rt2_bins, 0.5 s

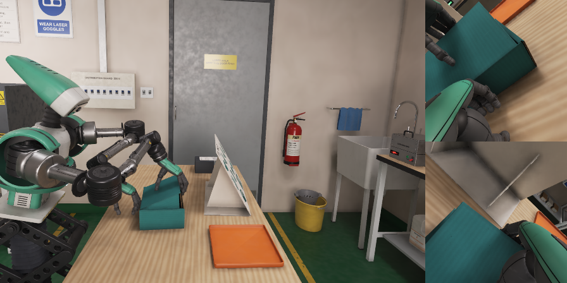R 524 -39 105, -14 0 -99, 99 2 -14, 86, tips 15 -5 124, 21 96 125, 4 95 125, -13 95 122, -28 96 107. L 354 -61 26, 0 0 -100, -100 0 0, 40, tips 15 -20 124, 21 -74 125, 4 -74 125, -13 -75 122, -28 -77 110. Base. Camera 498 -1240 546, 16 97 -20, 99 -15 3

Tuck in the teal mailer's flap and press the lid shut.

0 129 120 129 128 133 174 79 127 131 128 128 128 128 128 128 128 128 128 128 128 127 128 128 128 128 128 128 128 147 128 128 128 128 128 128 129 129 128 128 128 128 128 128 128 128 128 128
